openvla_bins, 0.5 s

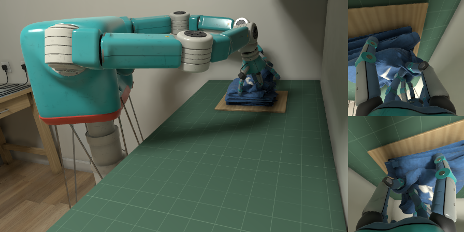R 320 -115 1018, 39 74 55, -14 -55 83, 0, tips 0 -6 120, 75 0 122, 0 5 119, -75 0 122. L 352 -172 1098, 30 94 -16, 94 -26 23, 0, tips 0 7 121, 75 0 122, 0 -6 120, -83 0 119. Base. Camera 393, -11 -92 -37

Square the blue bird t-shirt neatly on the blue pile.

128 129 128 129 130 129 0 128 128 128 128 128 128 128 128 128 128 128 128 134 135 136 130 100 136 0 128 128 128 128 128 128 128 128 128 128 128 128 128 128 128
